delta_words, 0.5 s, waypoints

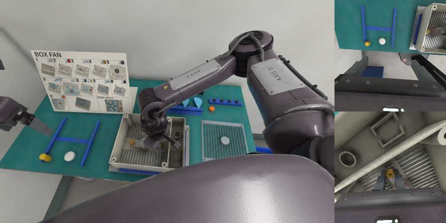R -37 608 214, 0 100 0, -54 0 -84, 19. L -380 352 166, 0 100 1, 99 0 -11, 110. Base. Camera 650, 0 85 53, 100 0 0

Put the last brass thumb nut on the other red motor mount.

R right 0 cw 33 open 15 L right 0 B500500500
